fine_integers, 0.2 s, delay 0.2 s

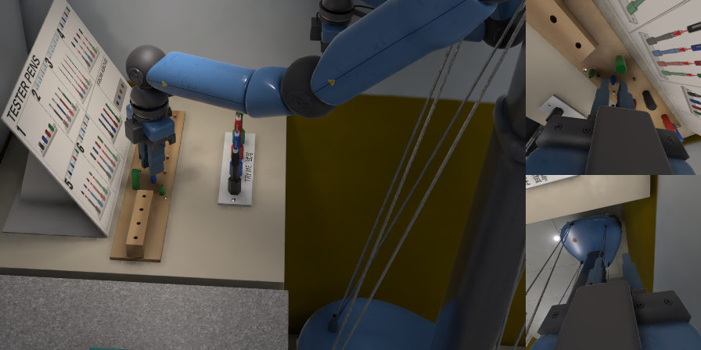R 233 -236 1006, 1 0 -100, 0 -100 0, 30. L 566 -22 913, 0 0 -100, 65 -76 0, 17. Base. Camera 358 1171 1943, 0 -75 -66, -100 -4 5
23276,-23586,100632,31400,36,217,2957,56618,-2165,91268,-29485,-10830,-54,1674,0,0,0

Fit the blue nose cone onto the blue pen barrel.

23262,-23594,100632,31401,36,216,2957,56624,-2162,89194,-29500,-10811,-59,1674,-5,-5,-1
